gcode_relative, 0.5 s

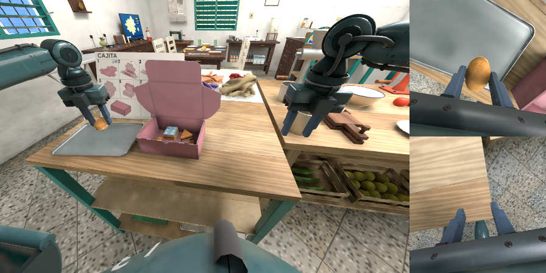R 438 -201 961, 1 0 -100, 0 -100 0, 45. L 472 427 919, -1 0 -100, 30 -95 0, 41. Base. Camera 114 10 1191, 76 9 -64, 12 -99 0

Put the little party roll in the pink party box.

T2 G91 G1 X1.7 Y-122.0 Z13.6 A0.3 B-0.2 C-9.8 S39.7
